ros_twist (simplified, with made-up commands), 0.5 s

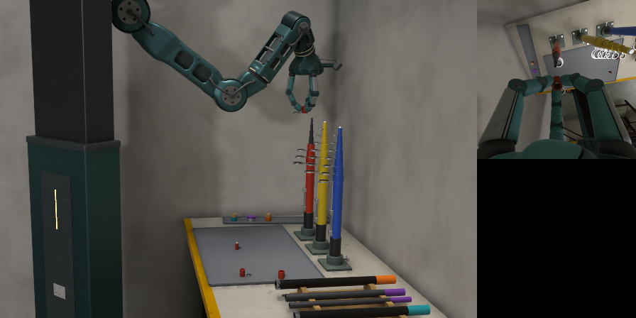R 472 -312 397, 2 1 -100, -100 -7 -2, 14, tips 0 -14 151, 14 8 151, -13 8 151. Base. Camera -1062 -1232 548, 79 59 -17, 61 -80 1

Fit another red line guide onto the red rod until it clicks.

twist: {linear: {x: 0.023, y: -0.028, z: -0.015}, angular: {x: -0.01, y: 0.03, z: -0.07}}
gripper: {position: 0.000}
thumb: {thumb_x: 0.000, thumb_y: 0.000, thumb_z: 0.000}
index: {index_x: 0.000, index_y: 0.000, index_z: 0.000}
middle: {middle_x: 0.000, middle_y: 0.000, middle_z: 0.000}
cmd_vel: {linear: {x: 0.000, y: 0.000}, angular: {z: 0.000}}
